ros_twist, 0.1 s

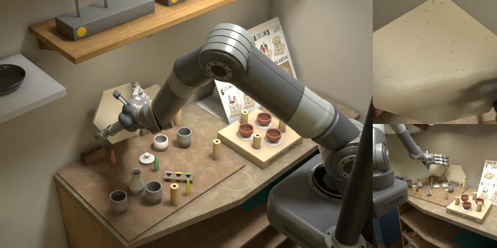R 769 153 189, 86 -14 -49, 7 -92 39, 152, tips 0 -103 170, 30 101 171, 0 99 172, -30 98 173. Base. Camera -351 920 1163, 58 -55 -60, -69 -73 1

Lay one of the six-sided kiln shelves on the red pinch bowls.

twist: {linear: {x: -0.111, y: -0.171, z: -0.012}, angular: {x: 0.21, y: 0.51, z: -0.15}}
gripper: {position: 0.152}
thumb: {thumb_x: 0.000, thumb_y: 0.000, thumb_z: 0.000}
index: {index_x: 0.000, index_y: 0.000, index_z: 0.000}
middle: {middle_x: 0.000, middle_y: 0.000, middle_z: 0.000}
ring: {ring_x: 0.000, ring_y: 0.000, ring_z: 0.000}
cmd_vel: {linear: {x: 0.000, y: 0.000}, angular: {z: 0.00}}
